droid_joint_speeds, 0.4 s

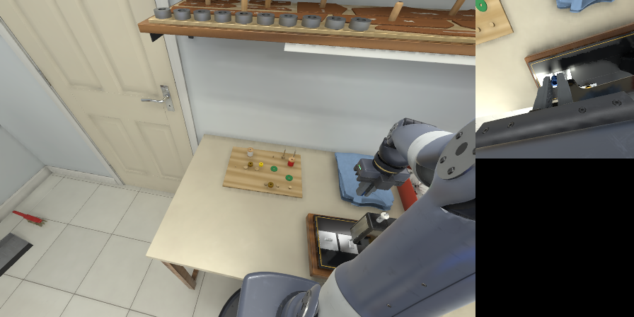R joints 22 20 97 0 63 -24, 415 -144 249, 0 0 -100, 4 -100 1, 11. Torso joints 542. Base. Camera 18 169 766, 65 13 -74, 20 -98 0

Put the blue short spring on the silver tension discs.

[0.55, -0.26, 0.03, 0.00, 0.23, -0.55, 0.92, 0.000, 0.000, 0.000, 0.000]
